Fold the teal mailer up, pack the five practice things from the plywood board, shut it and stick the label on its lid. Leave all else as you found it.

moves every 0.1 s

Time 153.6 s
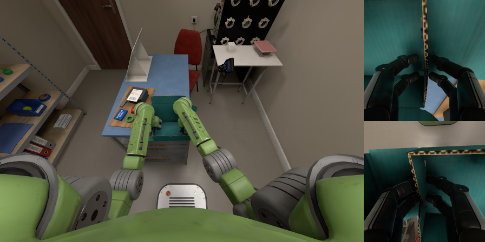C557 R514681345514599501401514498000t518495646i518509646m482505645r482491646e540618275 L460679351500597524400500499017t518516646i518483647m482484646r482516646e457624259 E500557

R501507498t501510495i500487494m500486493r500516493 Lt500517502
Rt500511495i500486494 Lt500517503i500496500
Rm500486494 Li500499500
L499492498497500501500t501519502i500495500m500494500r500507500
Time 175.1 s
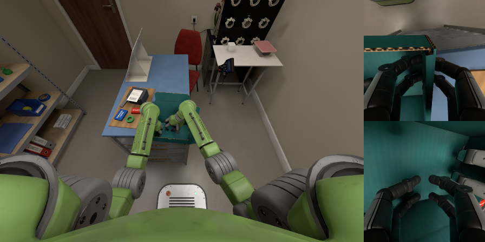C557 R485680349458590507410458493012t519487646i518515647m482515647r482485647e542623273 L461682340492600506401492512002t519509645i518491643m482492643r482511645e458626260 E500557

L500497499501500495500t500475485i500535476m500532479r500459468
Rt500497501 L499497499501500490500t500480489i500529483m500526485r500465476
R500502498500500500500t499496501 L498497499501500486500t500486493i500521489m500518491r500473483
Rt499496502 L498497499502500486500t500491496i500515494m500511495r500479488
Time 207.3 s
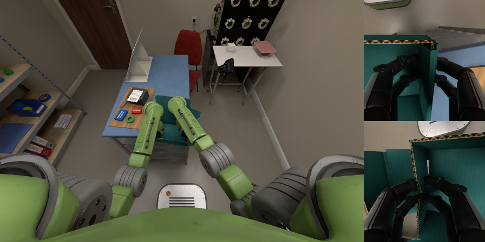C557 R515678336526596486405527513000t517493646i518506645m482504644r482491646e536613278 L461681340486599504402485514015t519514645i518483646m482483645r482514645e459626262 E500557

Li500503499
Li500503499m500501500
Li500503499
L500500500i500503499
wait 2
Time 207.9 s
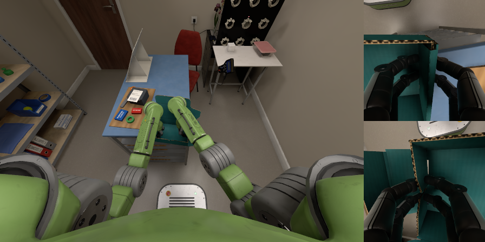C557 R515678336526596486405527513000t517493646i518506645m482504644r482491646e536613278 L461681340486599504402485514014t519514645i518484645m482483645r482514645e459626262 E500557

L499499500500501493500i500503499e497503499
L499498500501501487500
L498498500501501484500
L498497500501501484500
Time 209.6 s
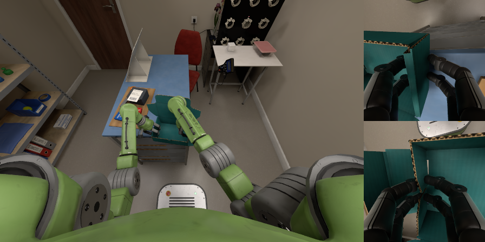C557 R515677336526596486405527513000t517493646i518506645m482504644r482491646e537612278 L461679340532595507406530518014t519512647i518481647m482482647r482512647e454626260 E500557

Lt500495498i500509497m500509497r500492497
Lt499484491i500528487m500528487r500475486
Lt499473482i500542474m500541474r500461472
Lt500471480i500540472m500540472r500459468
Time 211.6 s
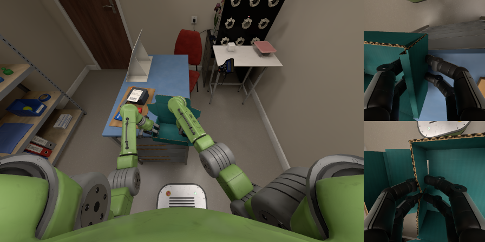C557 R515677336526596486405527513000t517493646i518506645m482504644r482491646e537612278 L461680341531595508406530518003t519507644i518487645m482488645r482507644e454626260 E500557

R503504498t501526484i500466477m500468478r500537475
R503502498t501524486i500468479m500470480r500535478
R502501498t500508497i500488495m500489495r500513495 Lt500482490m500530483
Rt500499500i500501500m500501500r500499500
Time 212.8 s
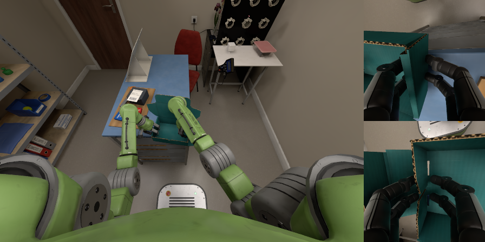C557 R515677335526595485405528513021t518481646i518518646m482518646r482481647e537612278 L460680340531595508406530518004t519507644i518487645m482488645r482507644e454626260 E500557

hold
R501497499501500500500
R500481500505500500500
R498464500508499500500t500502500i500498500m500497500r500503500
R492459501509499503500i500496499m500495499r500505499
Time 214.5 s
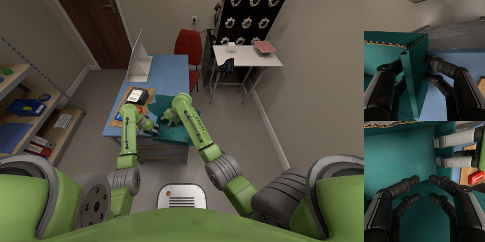C557 R482661348463591520412459525014t518485647i518515646m482515647r482485646e542617269 L460680340531595508406530518004t519507644i518487645m482488645r482507644e454626260 E500557

R474506511504501509500
R472506509502501505500
R473505506
R483503503
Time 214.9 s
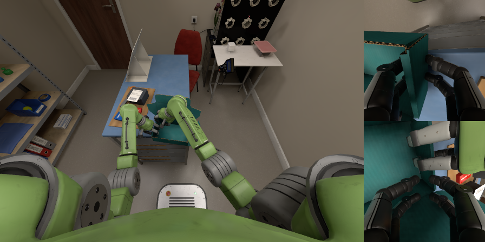C557 R471663352457587523416452525014t518485647i518515646m482515647r482485646e538618272 L461680340531595508406530518004t519507644i518487645m482488645r482507644e454626260 E500557

R493501501
Re500512501
Re500512500
hold
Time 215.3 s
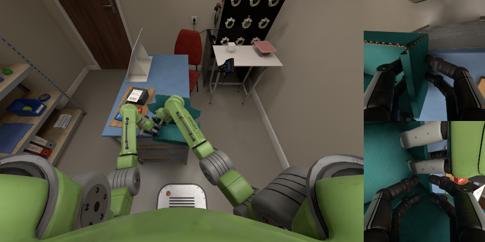C557 R469664352456587523416451525014t518485647i518515646m482515647r482485646e537620273 L461680340531595508406530518004t519507644i518487645m482488645r482507644e454626260 E500557

hold
R501503499
R502506500
R503508500
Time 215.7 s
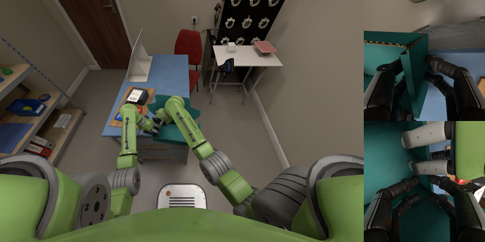C557 R470665352456587523416451525014t518485647i518515646m482515647r482485646e537621273 L461680340532595508406530518004t519507644i518487645m482488645r482507644e454626260 E500557

R503507500
R502507499
R503508498
R503510498
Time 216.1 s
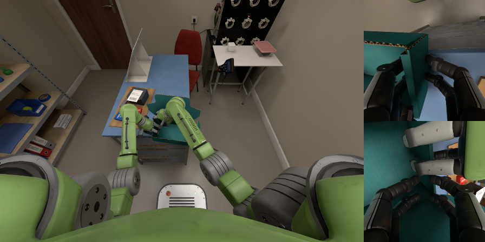C557 R470667353456586524417450524016t518485647i518517646m482515647r482485646e538621273 L460680341531595508406530518004t519507644i518487645m482488645r482507644e454626260 E500557

R503512498500500499500i500498501
Ri500496501
Ri500495501
Ri500494500
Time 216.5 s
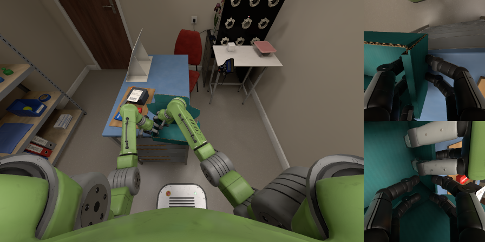C557 R470667353454586524417449524019t518485647i518519647m482515647r482485646e538622273 L460680341531595508406530518003t519507644i518487645m482488645r482507644e454626261 E500557

Ri500492500
hold
Ri500491500
Ri500491499
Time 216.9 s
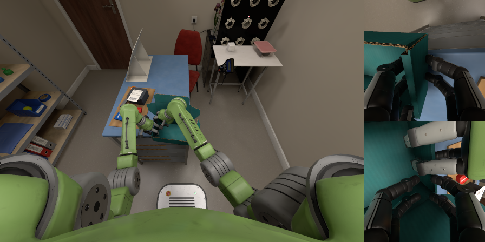C557 R470667353454586524417449524018t518485647i518518647m482515647r482485646e538622273 L460680341531595508406530518004t519507644i518487645m482488645r482507644e454626261 E500557

Ri500490499 Lt500485492i499525487m499526486r499476487
Lt500488494i499521490m499521489r499481490
Ri500490499 L501503498t501490496i499518492m499519492r499484493
Ri500490499 L501504498t501492496i499516493m499517492r499485493
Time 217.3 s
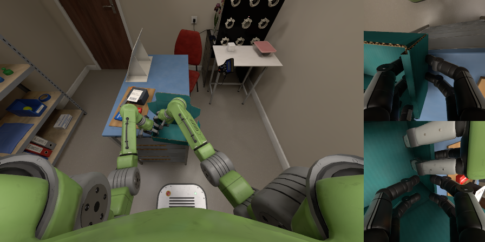C557 R470667353454586524417449524016t518485647i518517647m482515647r482485646e538622273 L460680341531595508406530518004t519507645i518487645m482487645r482508645e454626260 E500557

Ri500490498 L501506498i499514493m499515493r499487494
Ri500490498 L501507498t500493497i499513494m499515493r499488495
Ri500490498 L501508498t500494498i499513495m499514494r499489496
Ri500490498 L501509498t500495498i499513494m499514494r499490496
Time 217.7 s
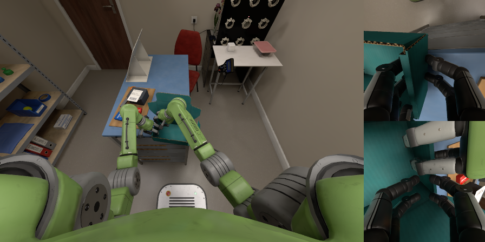C557 R470667353454586524417449524015t518485647i518516647m482515647r482485646e538622273 L460680341531595508406530518005t519507644i518486645m482487645r482507644e454627261 E500557

L501510498i499513495m499513495r499490497
Li499513495m499513495r499491497
R501511499i500489498 Lt500496499i499513495m499514494r499492497
Lt500495498i500512496m500513495r500490496
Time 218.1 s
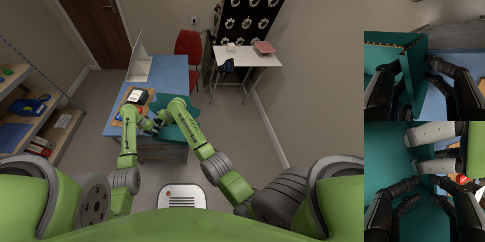C557 R470667354454586524417449524015t518485647i518516647m482515647r482485646e538622273 L460680341532595509406530518005t519507644i518486645m482486645r482507644e453627261 E500557

Lm500512495
hold
Ri500490497
hold
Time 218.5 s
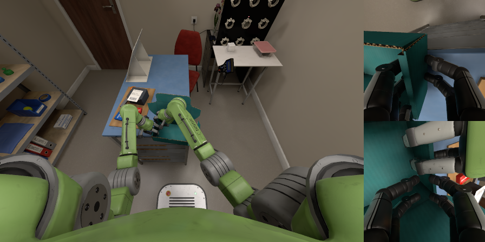C557 R470667354454586524417449524014t518485647i518515647m482515647r482485646e538622273 L460680341532594509406530518005t519506644i518485645m482486645r482506644e453627261 E500557

Ri500490497 L502508498
L502505498
L502502498
L501500498t500496499r500491497
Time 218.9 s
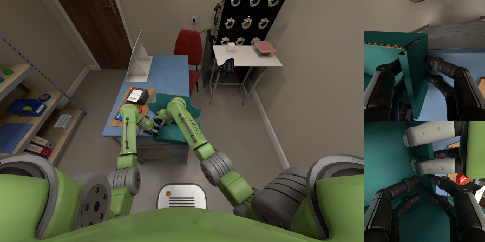C557 R470667353454586524417449524013t518485647i518514646m482515647r482485646e538622273 L460680341532595508406530518005t519507644i518486646m482486645r482507644e454627260 E500557

L501499498t500498499i500506498m500506498r500496498
Lt500500499i500499500m500499500r500499500
Ri500492499 Lr500500499
Lt500501500i500498500m500498500r500501500
Lt500501500i500498500m500498500r500501500
Lt500503500i500497500m500497500r500503500
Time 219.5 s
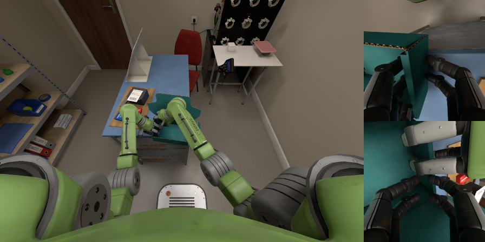C557 R470667353454586524417449524014t518485647i518514646m482515647r482485646e538622273 L460680340532595508406530518010t519509644i518483646m482483646r482510645e454626260 E500557

Ri500492499 Lt500510501i500495500m500495500r500510501
Lt500511501r500512501
Ri500492499 Lt500508502i500498501m500498501r500509502
Lr500504501
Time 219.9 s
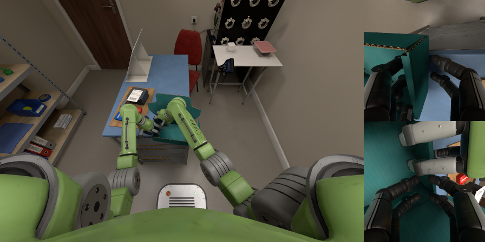C557 R470667353454586524417449524014t518485647i518515646m482515647r482485646e538622273 L461680340532595507406530518025t519520646i518479647m482479647r482521646e454626260 E500557

hold
hold
Ri500492499
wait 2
R501508498
R501506498i500493499
R500503498
R500501498
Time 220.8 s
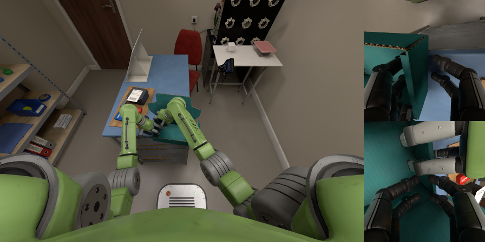C557 R470667353455586524417450524013t518485647i518514647m482515647r482485646e538621272 L461680340532595507406530518025t519520646i518479647m482479647r482521646e454626260 E500557

R501496498
R500488499i500501500
R501490498i500505501
Ri500506501
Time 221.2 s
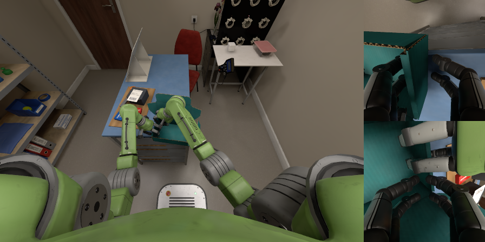C557 R470664352456587524416451524010t518485647i518511646m482515647r482485646e538620272 L461680340532595507406530518025t519520646i518479647m482479647r482521646e454626259 E500557

hold
hold
R513491491499499495500t500497500i500504500m500502500r500497500
R526482483497498490500t500494500i500507500m500506500r500494500e504494493
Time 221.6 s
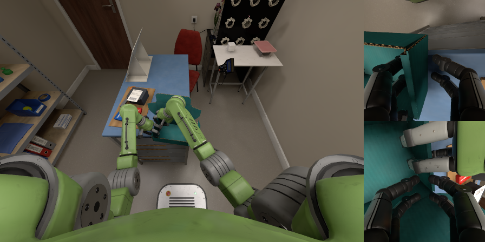C557 R472663351458588523415453524015t518484647i518515647m482516647r482484646e538620271 L461680340532595507406530518025t519520646i518479647m482479647r482521646e454626259 E500557

R532480481497498487500i500506500e504492495
R531486483496498485500m500504500
R530492486495498483500
R529496488495497482500 L501500500500500501500
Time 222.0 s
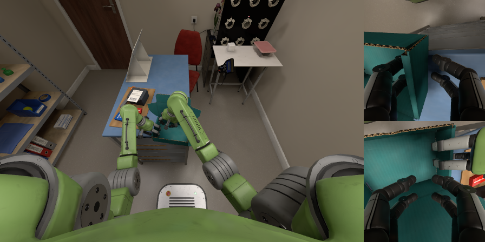C557 R485658345476595518407472523026t518479647i518521647m482521647r482479646e539617270 L460681340532595507406530518025t519520646i518479647m482479647r482521646e454627260 E500557

R528497489495497481500 L502499501500499505500
R528498489495497481500 L503498502500499510500
R531500489495498482500 L503497503501499512500
R535503489495498482500 L503497503501498513500i500501500m500501500
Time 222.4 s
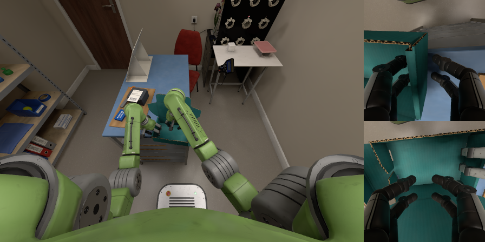C557 R497658340500599511402497521026t518479647i518521647m482521647r482479646e538613270 L461680341521597508403520517025t519520646i518479647m482479647r482521646e455626259 E500557

R538507490495497483500 L504497503501498513500t500499500r500499500
R538511491495497484500 L504497503501499513500
R532519493497498487500 L504498504501499513500
R523526495498499490500 L503498503500498513500t500499500i500501500m500501500r500499500
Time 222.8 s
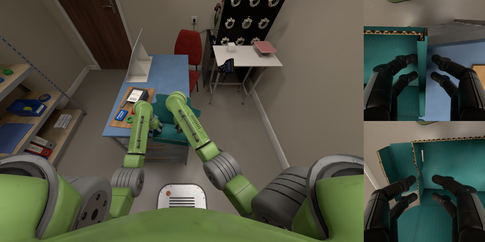C557 R512662337520598506403519517026t518479647i518521647m482521647r482479646e540613269 L462679343503600509401501515023t519520646i518480647m482480647r482520646e457626261 E500557

R513533497 L503498503500498513500t500497499i500506498m500505498r500495499
R505534499499500498500 L503497503501499512500t500499500i500501500m500501500r500499500
R502524499500500499500 L502498502501499508500
L501499500t500501501m500498501
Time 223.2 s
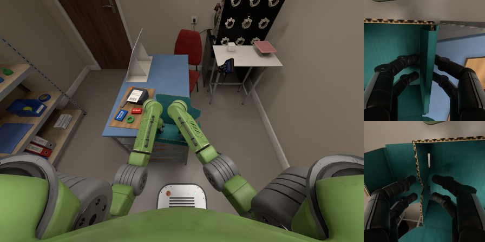C557 R516675337526597504404525516026t518479647i518521647m482521647r482479646e540619268 L462679344487599509402486513020t519518646i518482646m482482646r482518646e460626262 E500557

hold
R500499498t500503500i500497500m500497500r500502500
Rt500505500i500494500m500495500r500504500
Rt500505500r500504500
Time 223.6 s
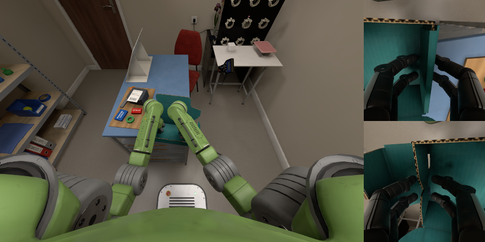C557 R516675337526597505404525516022t518481647i518519647m482519647r482480646e540619268 L462679344486599509402485513021t519519647i518482647m482481647r482519646e460626263 E500557

Rt500505500i500494500m500495500r500504500
Rt500505500i500494500m500495500r500504500
Rt500505500i500494500m500495500r500504500
Rt500505500i500494500m500495500r500504500
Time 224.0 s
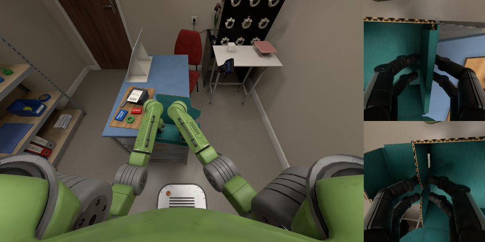C557 R516675337526597505404525516008t518488647i518512647m482513647r482485646e540619268 L462679344487599509402485513021t519519647i518482647m482481647r482519646e460626262 E500557

Rt500505500i500494500m500495500r500505500
Rt500505500i500494500m500495500r500505500
Rt500503500i500498499m500495500r500505500
Rt500500499i500499499m500495500r500505500
